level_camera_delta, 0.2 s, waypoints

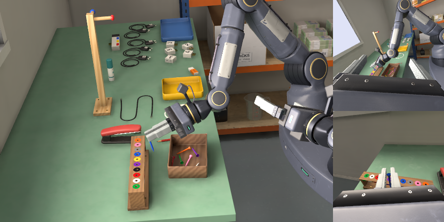R -101 783 1207, -91 31 -28, -29 0 96, 10. L 227 593 1015, -44 7 89, 83 41 38, 110. Camera 1789, -3 50 86, 100 7 0

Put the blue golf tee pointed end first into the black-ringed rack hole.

R490505482493498517497 L500500500500500500500
